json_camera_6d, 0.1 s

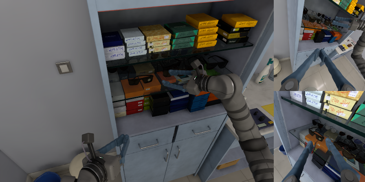R 150 -61 738, -66 -18 73, 55 -78 30, 48. L -44 174 565, 39 -24 89, 92 -1 -40, 0. Camera 548, -1 -76 -65
{"right": {"position": [0.150, -0.061, 0.738], "rotation": [-0.519, -0.598, -0.611, 0.548, -0.781, 0.299], "gripper": 0.048}, "left": {"position": [-0.044, 0.174, 0.565], "rotation": [-0.103, -0.971, -0.214, 0.915, -0.008, -0.403], "gripper": 0.000}}

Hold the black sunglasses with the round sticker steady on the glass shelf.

{"right": {"position": [0.150, -0.061, 0.738], "rotation": [-0.519, -0.598, -0.611, 0.550, -0.780, 0.298], "gripper": 0.048}, "left": {"position": [-0.063, 0.165, 0.585], "rotation": [-0.059, -0.972, -0.227, 0.968, 0.000, -0.253], "gripper": 0.000}}
